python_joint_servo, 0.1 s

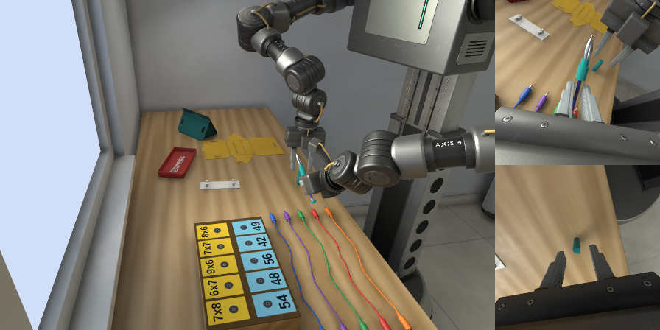R joints 73 2 -114 104 -69 -22 125, 360 -38 818, 0 0 -100, -91 41 0, 40. L joints 51 40 -83 94 -39 14 -136, 437 95 853, -10 -80 -59, -99 3 13, 13. Torso joints 819. Base. Camera 935 707 1323, -41 -78 -48, -89 45 3
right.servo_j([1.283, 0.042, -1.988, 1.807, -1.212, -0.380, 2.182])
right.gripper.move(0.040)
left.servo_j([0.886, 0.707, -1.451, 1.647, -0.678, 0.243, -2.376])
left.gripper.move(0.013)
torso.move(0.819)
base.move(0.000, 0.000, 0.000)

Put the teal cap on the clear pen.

right.servo_j([1.242, 0.041, -2.007, 1.751, -1.180, -0.403, 2.129])
left.gripper.move(0.000)
